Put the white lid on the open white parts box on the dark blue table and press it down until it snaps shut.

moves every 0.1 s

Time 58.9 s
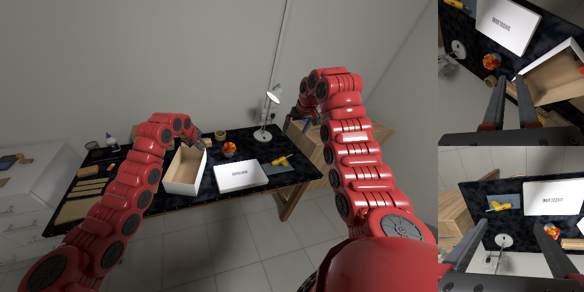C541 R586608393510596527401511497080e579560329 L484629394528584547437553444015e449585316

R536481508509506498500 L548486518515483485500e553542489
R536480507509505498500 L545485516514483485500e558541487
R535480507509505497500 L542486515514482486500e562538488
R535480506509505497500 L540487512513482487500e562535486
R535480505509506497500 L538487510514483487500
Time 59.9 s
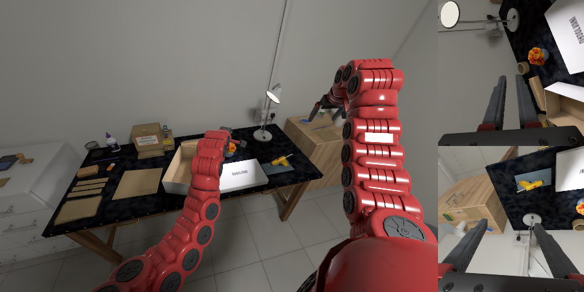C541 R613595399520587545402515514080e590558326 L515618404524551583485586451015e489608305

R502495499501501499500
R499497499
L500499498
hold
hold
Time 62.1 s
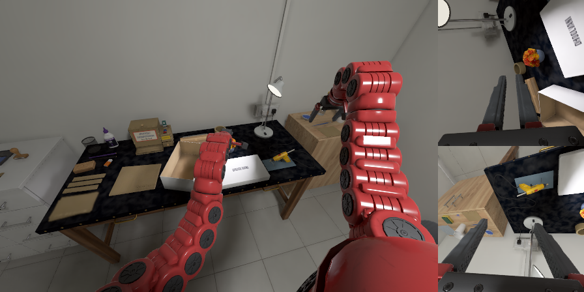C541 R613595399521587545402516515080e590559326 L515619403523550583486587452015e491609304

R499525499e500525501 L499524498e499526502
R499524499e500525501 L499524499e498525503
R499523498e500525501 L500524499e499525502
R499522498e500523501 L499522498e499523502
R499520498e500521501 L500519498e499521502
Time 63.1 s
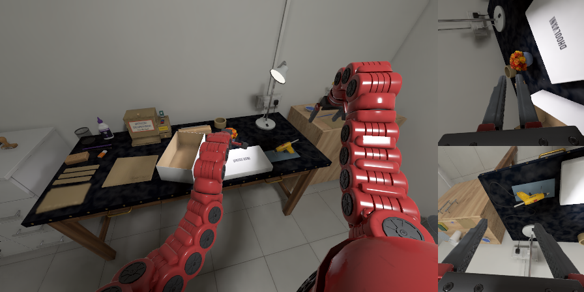C541 R613596399521587545402516515080e590559326 L515620403523550583486587452015e491609304

R499521498e500522501 L500521498e499523502
R499522498e500523501 L500522498e498524502
R499525499e500526501 L499525499e498526502
R499525499e500525501 L499525499e498526502
R499525499e500526501 L499526499e499527502
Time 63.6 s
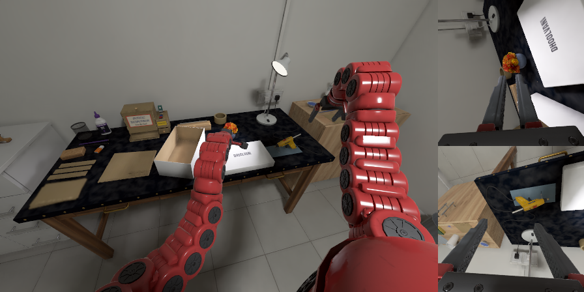C541 R613596399521587545402516515080e590559326 L515619403523550583486587452015e491609304

R499522498e500524501 L499523499e499525502
R499520499e500521501 L499520499e498522502
R499521499e500522501 L500521498e498523502
R499524499e500524501 L499523498e498525502
R499526499e500528501 L500527499e499528502
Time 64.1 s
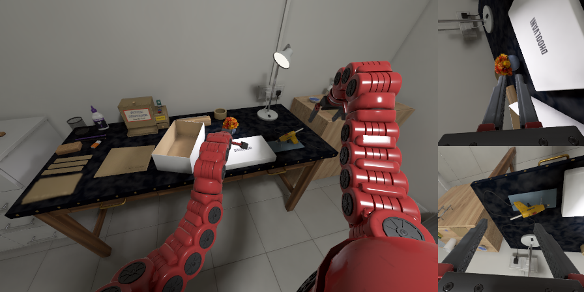C541 R613596399521587545402516515080e590559326 L515619403523550583486587452015e491609304

R500524499e500526501 L499525499e499526502
R500522499e500524501 L499523499e499525502
R499522498e500523500 L499521498e499524502
R499525498e500526500 L500525499e499526502
R499523499e500525500 L500524499e499525502
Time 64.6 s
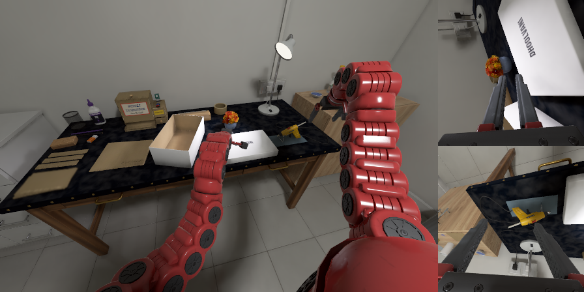C541 R613596399521587545402516515080e590559326 L515619403523550583486587452015e491609304

R500522499e500524501 L500523499e499524502
R499522499e500524501 L499522498e499524502
R499522499e500523501 L499522498e499524502
R499519499e500520500 L499519499e498522503
R499514499e500515500 L500515499e498518504
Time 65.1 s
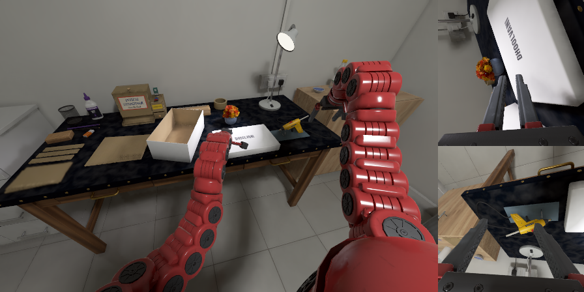C541 R613595399521587545402515515080e590559326 L515619403523550583486587452015e491609304

R499509499 L499509499e498512503
Le499507502
hold
hold
L500499499
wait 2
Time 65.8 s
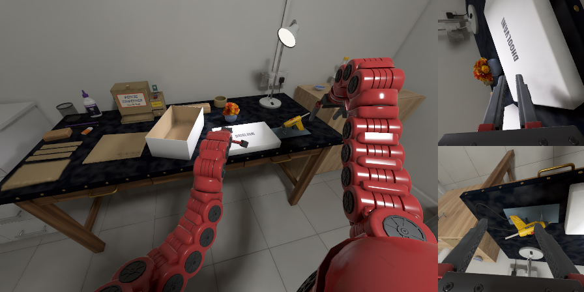C541 R613594399521587545402516515080e590558326 L515617403523550583486587452015e491609304

L500509499500500499500
L501519499
L501525499
L500522499
L499516499500500500500
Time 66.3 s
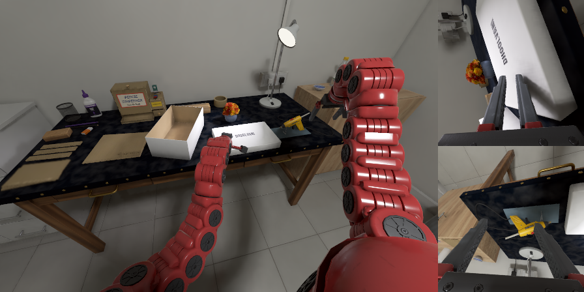C541 R613594399521587545402516515080e590558326 L516625403524550583487587452015e491614303

L500509497
L502507489
L505506479
L507506471
L508506469
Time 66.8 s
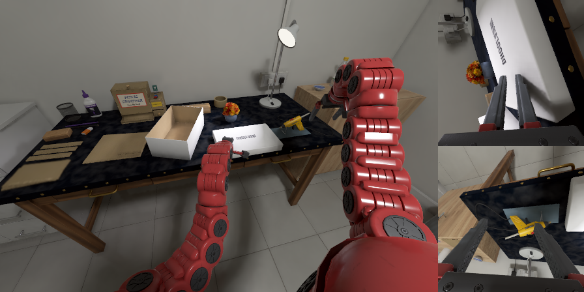C541 R613594399521587545402516515080e590558326 L517626397524548584487588453014e495617298

L506506477
hold
hold
hold
L501495497
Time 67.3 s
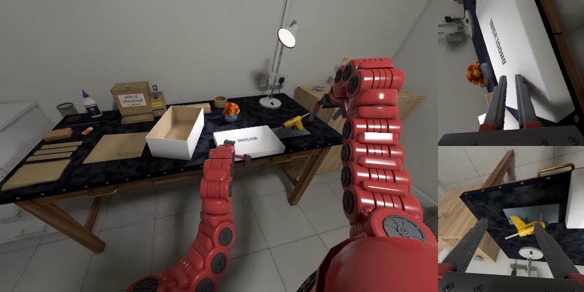C541 R613594399521587545402516515080e590558326 L518626394524548584487588454014e499618293

L500486494498500500500
L496483479502500499500
L489486462507500497500
R499497498e499499502 L485495451510500497500e520520447
Re499501501 L483500450512499497500e515527446
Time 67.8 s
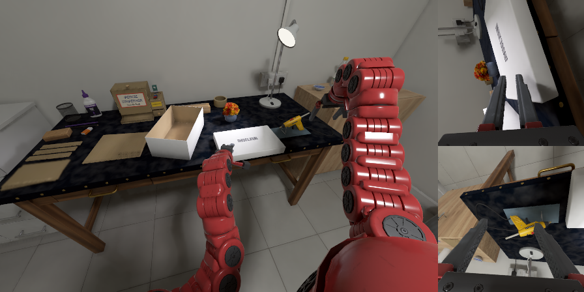C541 R613593399521587545402515515080e590558326 L515621381526542587490591460015e504618283

L486508461514499497500
L490514474517499496500
L494519485520499495500
L495521491521499495500
R499499499 L497523494521499494500
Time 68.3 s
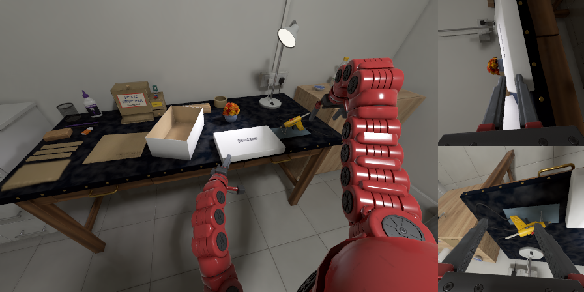C541 R613594399521587545402516515080e590558326 L512628372529516594495599484015e503635264

L497523495520499494500
L495518500514498495500
L494511505
R500498498 L494503509
L496500511
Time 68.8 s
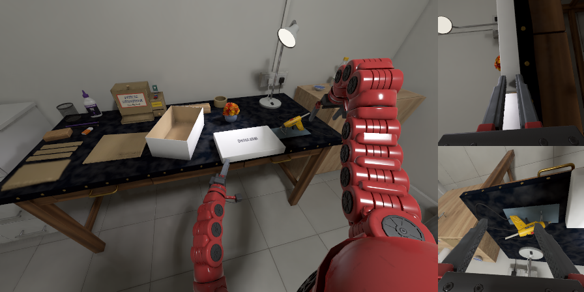C541 R613594399521587545402516515080e590558326 L511634374527501596500600499015e496650261

L497500509
L498499506
L498498503
hold
hold
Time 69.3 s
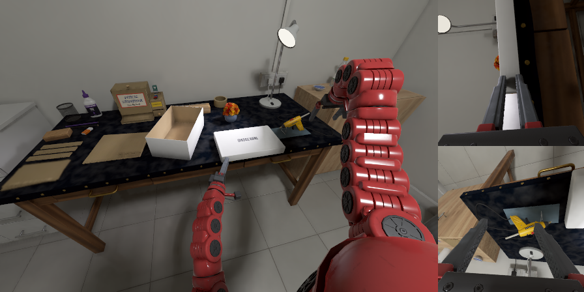C541 R613594399521587545402516515080e590558326 L510634376527501596500600499015e495651264

hold
hold
hold
L499499499500500500536
hold
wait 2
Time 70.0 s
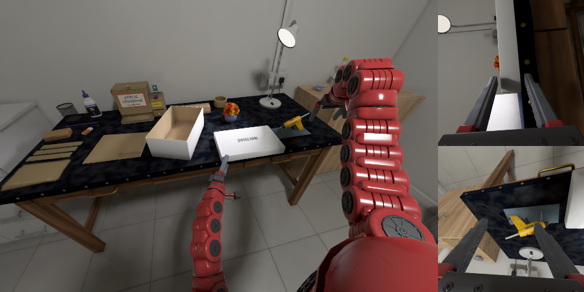C541 R613594399521587545402516515080e590558326 L510634376527501596500600499051e495650264

hold
hold
L500497500499500499500
L499496502496500499500
L499495503495500499500
hold
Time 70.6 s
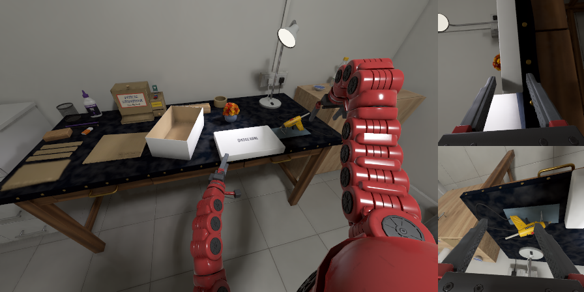C541 R613594399521587545402516515080e590558326 L510633377527503596501600496051e496648265

hold
hold
hold
L499499499500500500460
L499499499500500500460
L499499499500500500460
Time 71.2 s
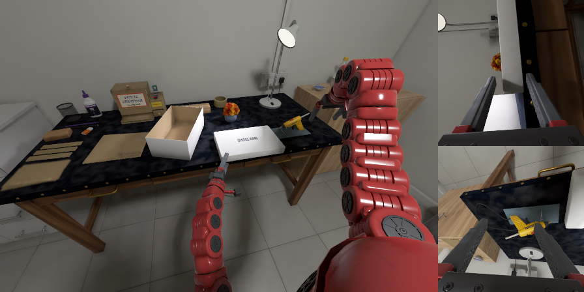C541 R613594399521587545402516515080e590558326 L510633378527505596501600494047e497646265

L500499499500500500460
L500499499500500499464
hold
hold
hold
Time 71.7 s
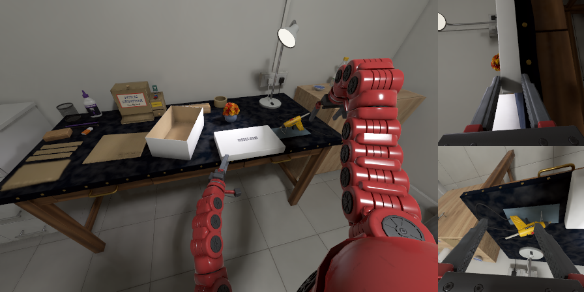C541 R613594399521587545402516515080e590558326 L510633378527505596502600494034e497647265

L499487499
L499474499
L499455499
L500443499
L500433499e515459515
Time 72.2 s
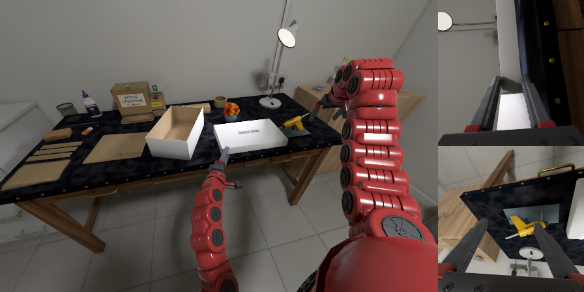C541 R613594399521587545402516515080e590558326 L510619377527506596501600494034e501638267

L499431499
L497436498501498499500e511464517
L492443498501495499500e511468514
L486459497501490499500e511481507
L481475497501486499500e512490499
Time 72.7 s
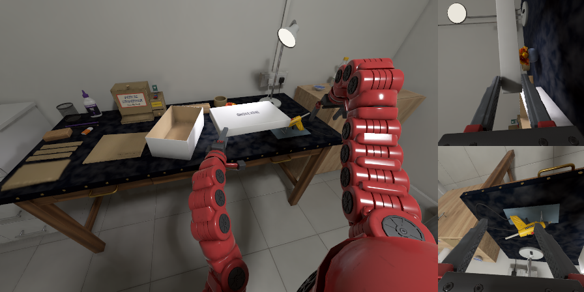C541 R613594399521587545402516515080e590558326 L507596377521506598502600493034e506622273

L475488496501482499500
R499498499 L472495496501479500500
L472498496501478500500
L473500497501477500500
L474499499501477500500
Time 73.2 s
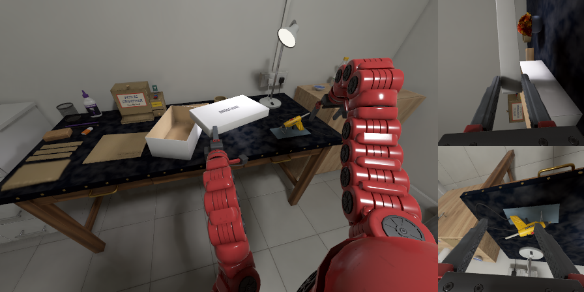C541 R613594399521587545402516515080e590558326 L496595376490506599505600495034e512621270

L474499500500477500500
L474499502500478501500
L473499503501478500500
L472499504501478500500
L472500505501477499500
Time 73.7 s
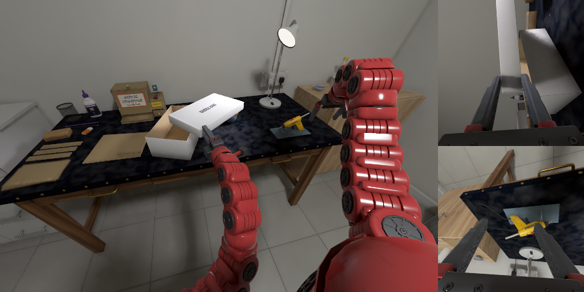C541 R613594399521587545402516515080e590558326 L486595378458505591505600496034e513625279

L472499507501477499500
L472498509501478499500
L472500510500478500500
L472500511500479500500
L474500511500481500500
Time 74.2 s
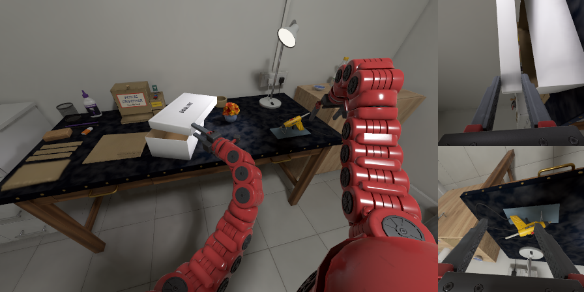C541 R613594399521587545402516515080e590558326 L474595382430505571505600499034e511623294

L478500510500484499500
L483500508500487499500
L488499506500491499500
L493499503
hold
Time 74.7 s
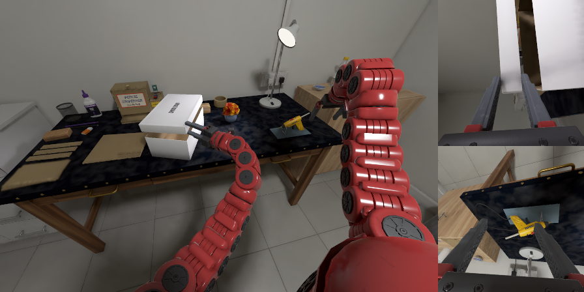C541 R613594399521587545402516515080e590558326 L468596386420505559506600500034e511616303

hold
L499498499501499500500
hold
hold
hold
L498501500498501499500
